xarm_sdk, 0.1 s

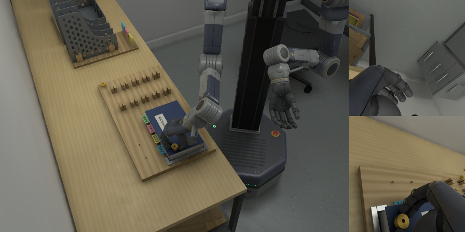R 525 -296 843, 0 0 -100, -10 -100 0, 26, tips 15 27 124, 24 68 125, 7 68 126, -10 41 58, -22 41 53. L 459 103 980, 94 34 2, -4 6 100, 30, tips 15 -24 124, 21 -69 126, 4 -69 125, -13 -70 122, -28 -72 109. Base. Camera 1238 -128 1843, -64 -15 -75, -18 98 -3
right.set_servo_cartesian([525.1, -295.9, 842.7, 179.7, 0.1, -5.6])
right.set_gripper_position(232)
right.move_thumb(15.2, 26.7, 124.0)
right.move_index(23.9, 67.9, 124.9)
right.move_middle(6.8, 68.0, 125.8)
right.move_ring(-9.6, 40.9, 58.3)
right.move_little(-21.7, 40.7, 53.2)
left.set_servo_cartesian([459.0, 103.0, 979.7, 89.1, 3.9, 110.0])
left.set_gripper_position(264)
left.move_thumb(15.2, -24.2, 124.5)
left.move_index(21.0, -69.0, 125.6)
left.move_middle(4.0, -69.1, 125.3)
left.move_ring(-12.5, -69.8, 121.7)
left.move_little(-27.6, -71.6, 109.0)
base.move(0.0, 0.0, 0.0)

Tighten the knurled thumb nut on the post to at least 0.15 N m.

right.set_servo_cartesian([526.4, -296.0, 842.6, 179.7, 0.2, -5.6])
right.set_gripper_position(263)
right.move_thumb(15.2, 24.7, 124.0)
right.move_index(23.9, 68.3, 125.0)
right.move_middle(6.8, 70.7, 125.6)
right.move_ring(-9.6, 40.9, 60.3)
right.move_little(-21.7, 40.7, 55.2)
left.set_servo_cartesian([459.2, 103.1, 979.6, 89.1, 3.9, 110.0])
left.set_gripper_position(265)
left.move_thumb(15.3, -24.0, 124.5)
left.move_index(20.9, -68.9, 125.6)
left.move_middle(4.1, -69.2, 125.3)
left.move_ring(-12.5, -69.5, 121.7)
left.move_little(-27.7, -71.8, 109.0)
base.move(-0.1, 0.0, 0.0)
